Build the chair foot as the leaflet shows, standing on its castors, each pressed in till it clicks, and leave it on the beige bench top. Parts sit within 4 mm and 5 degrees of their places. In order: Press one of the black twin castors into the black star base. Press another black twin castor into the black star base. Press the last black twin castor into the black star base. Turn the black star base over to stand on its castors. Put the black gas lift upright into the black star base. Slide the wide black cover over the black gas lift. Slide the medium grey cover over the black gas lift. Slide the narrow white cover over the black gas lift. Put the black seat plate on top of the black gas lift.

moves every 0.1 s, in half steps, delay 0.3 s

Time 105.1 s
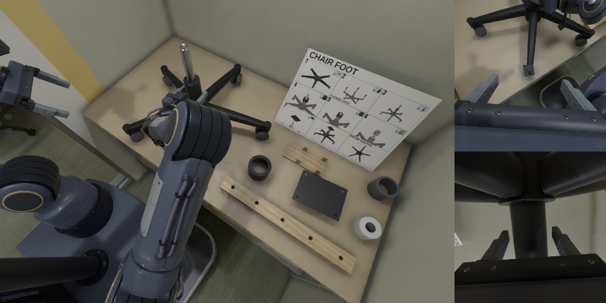C564 R468639379537526589408500538075e487569288 L379614347559579519531500405110e309568267

R488500466
R475492441500502500500
R469486419497506499500
R470484403495514503500
R485486396489530505500e474466479
R511494395485542510500e481472480
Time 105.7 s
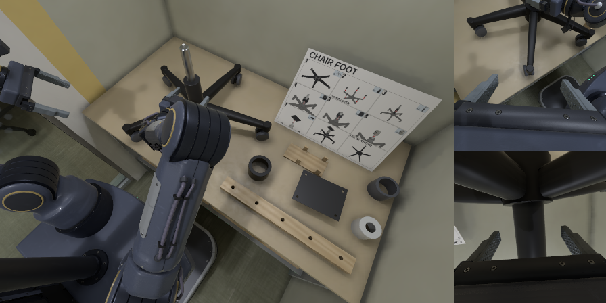C564 R466639372537526589408500538106e486567287 L379614347559579519531500405110e309568267

R551512408483546511500e504482480
R583524419484546512500e524488477
R596532428485544514500e537494475
R598532427487544515500e541496471
R596534428487544515500e543498470
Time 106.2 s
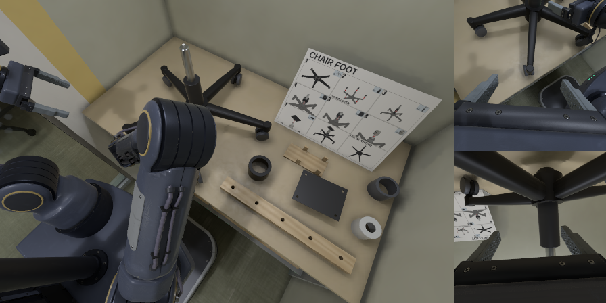C564 R466636348556537574420500560106e482559281 L379614347559579519531500405110e308568267

R596534428487544515500e543498465
R596534428490544516500e547498464
R591538431493540517500
R584548439495534513500
R576562447496526511500
